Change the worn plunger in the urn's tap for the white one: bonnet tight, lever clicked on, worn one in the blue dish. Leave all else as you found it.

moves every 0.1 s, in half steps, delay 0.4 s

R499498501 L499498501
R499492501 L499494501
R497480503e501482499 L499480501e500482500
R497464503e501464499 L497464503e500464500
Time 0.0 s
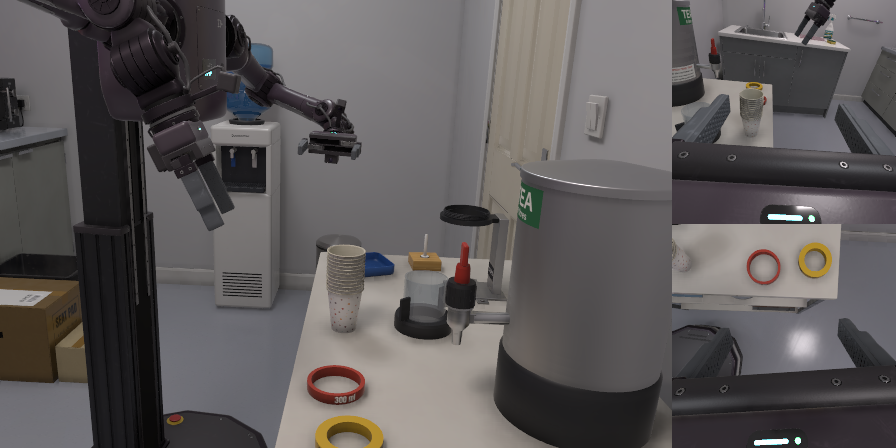C515 R465550436543590497508493401110e365464455 L495546571489507401401496511110e444517688

R497452500e500456500 L497452503e500456500
R496450501e500458500 L496450501e500458500
R497452503e500458500 L496454501e500458500
R500462503e503460497 L499464501e501462499
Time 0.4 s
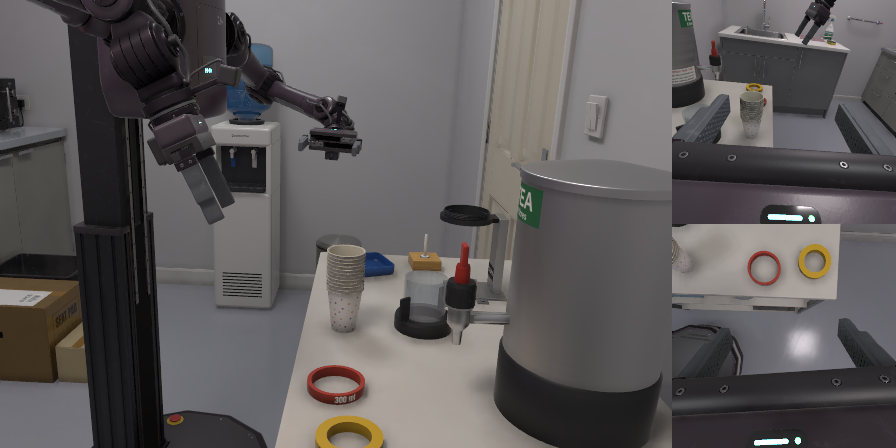C515 R465547436543590497508493401110e365463455 L495543571489507401401496511110e444515688

R499478501e506468494 L500478503e502472496
L499492501
R499500501
hold
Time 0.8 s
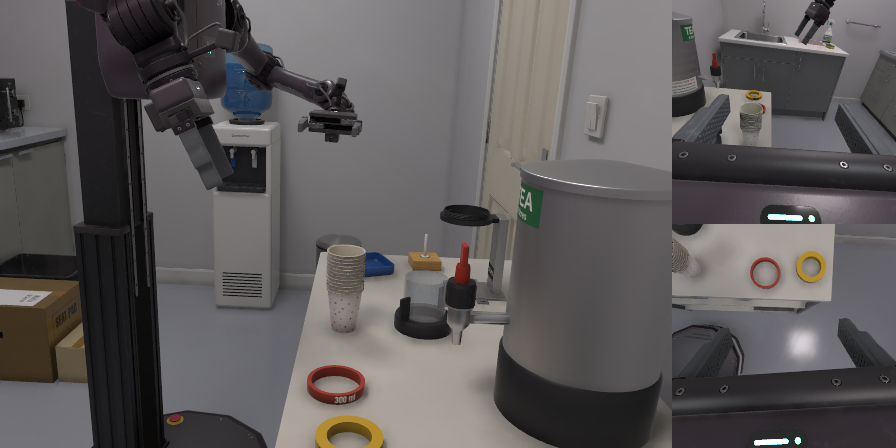C515 R465536436543590497508493401110e365453455 L495533571489507401401496511110e443505688

hold
hold
B500498500
B501492500
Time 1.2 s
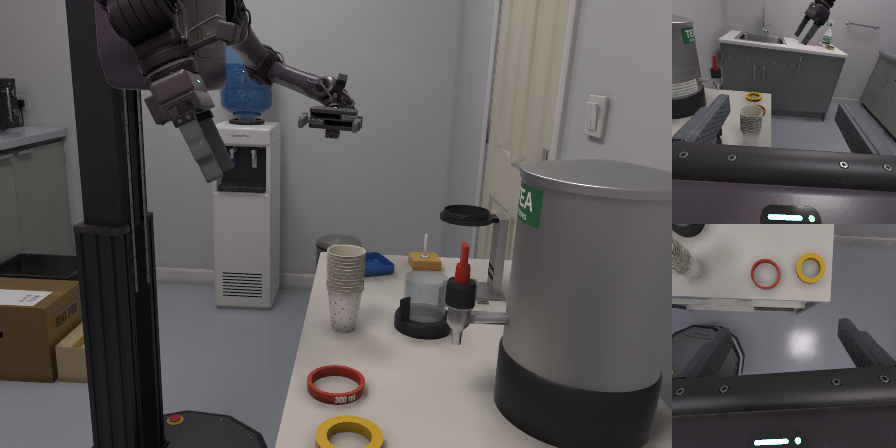C515 R465535436543590497508493401110e365449454 L495531571489507401401495511110e443501688

B502484500
B503476500
B505468500
B506461500
B506455500
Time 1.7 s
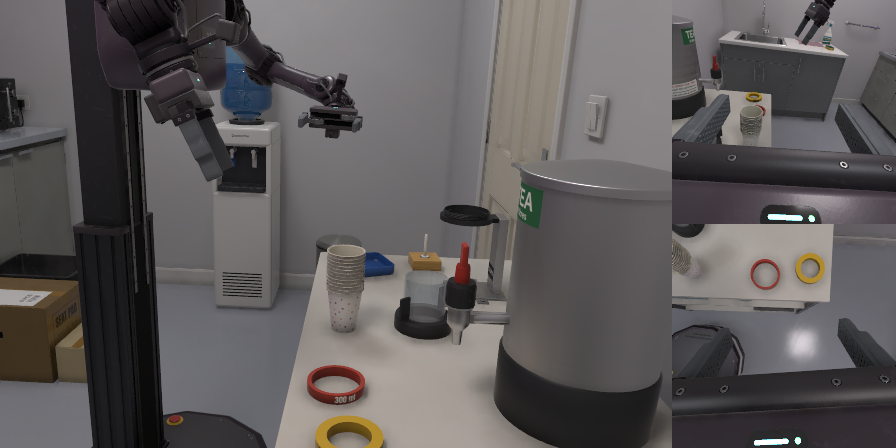C515 R465534435543590497508493401110e365449453 L495531570489507401401496511110e443501686

B506450500
B507446500
B508444500
B508442500
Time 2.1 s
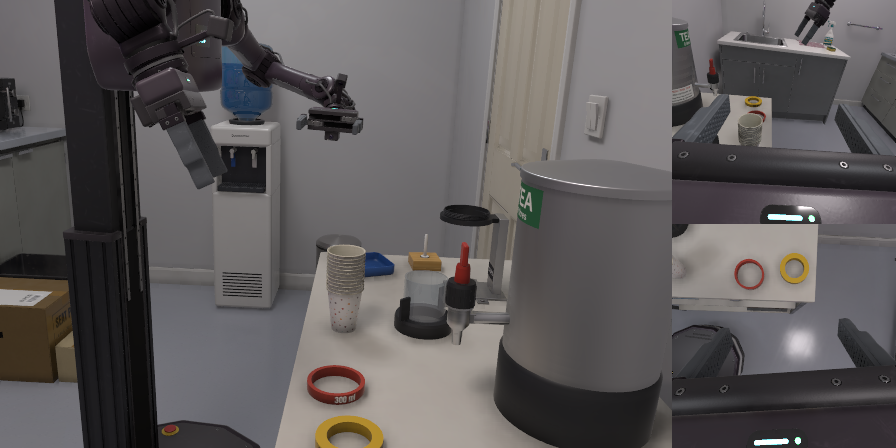C515 R465535421543590497508493401110e365449439 L495531556489507401401496511110e444501673

B508441500
B508442501
B507444501
B507448500
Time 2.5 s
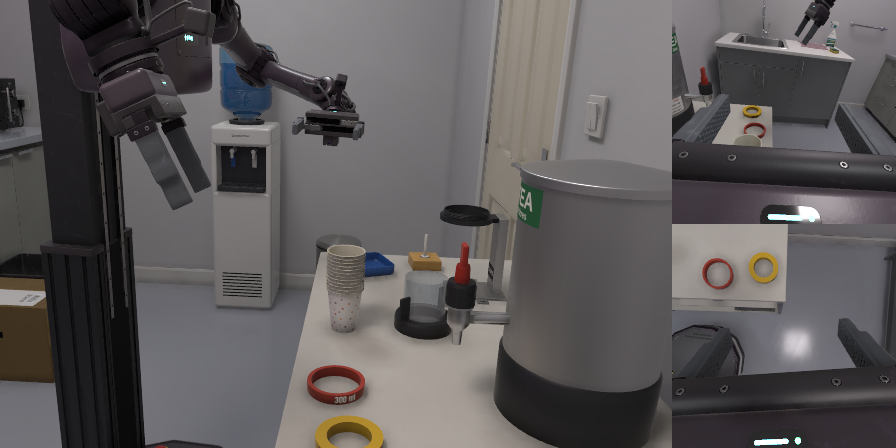C515 R465535400543590497508493401110e365449415 L495531536489507401401496511110e443501649

B506452499
B506457500
B505462500
B504470500
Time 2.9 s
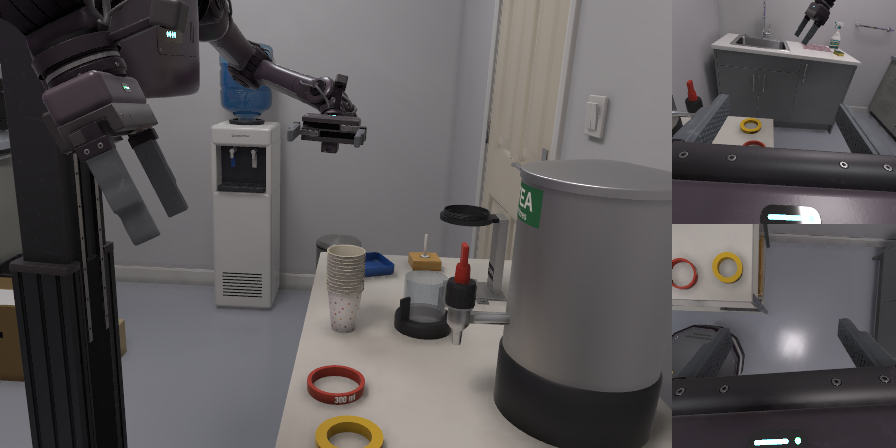C515 R465535370543590497508493401110e365449389 L495531505489507401401495511110e443501623

B503477500
B502485500
hold
hold
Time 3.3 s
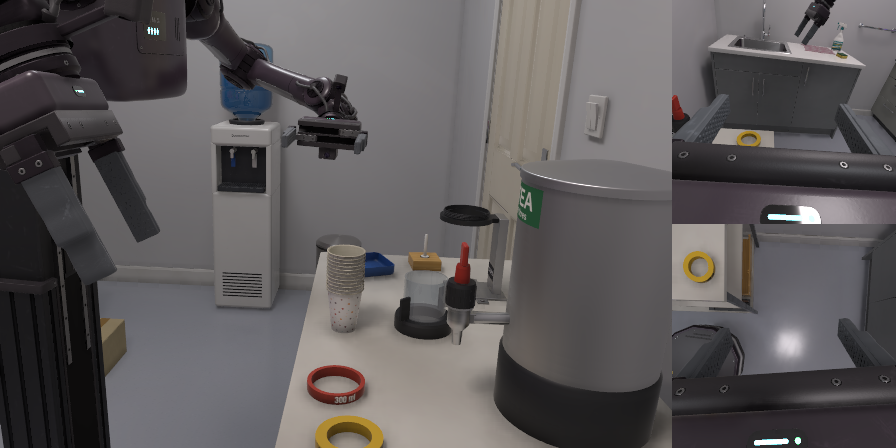C515 R465535350543590497508493401110e365449369 L495531485489507401401496511110e443501603

hold
hold
hold
hold
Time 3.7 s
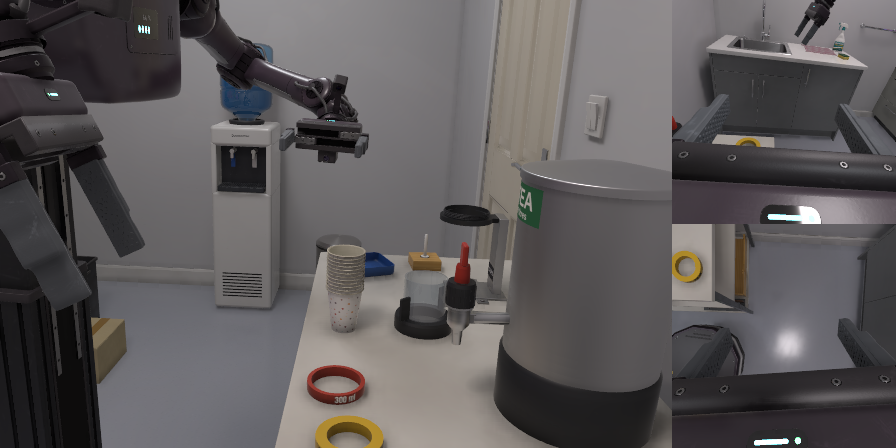C515 R465535343543590497508493401110e365449362 L495531478489507401401496511110e443501596

hold
hold
hold
hold
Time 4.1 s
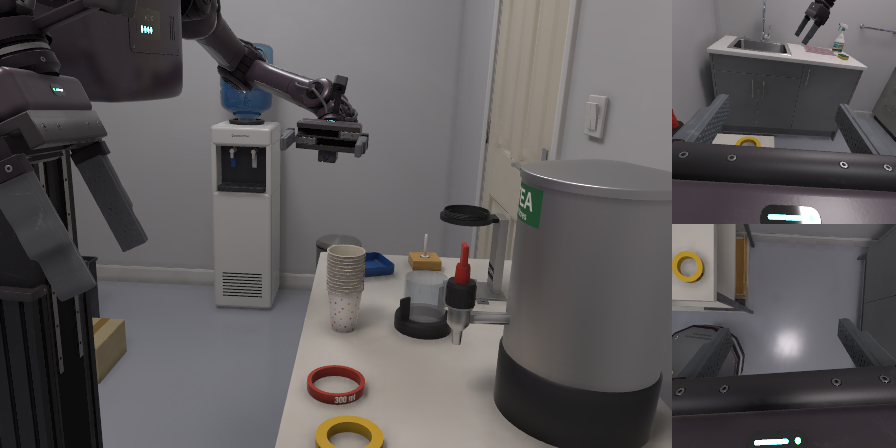C515 R465535344543590497508493401110e365449362 L495531480489507401401496511110e443501596

R508500517500500500460 L504504507506494503460
R523504533500502500460 L511512509513486507460
R540508553500502500460 L521520513519474512460
R552512572503502500500 L531526521526464516500
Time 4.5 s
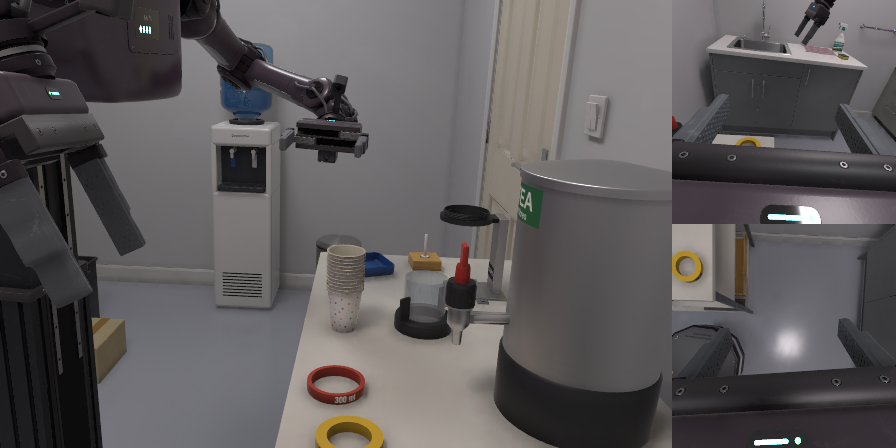C515 R465535343543590497508493401110e365449362 L495531478489507401401496511110e443501596

R560512584503502500500 L533532524532460519500
R563512587500502500460 L535534525535458519460
R564514585501504499460 L535534528536456521460
R564514585501504499472 L535536531535454522469
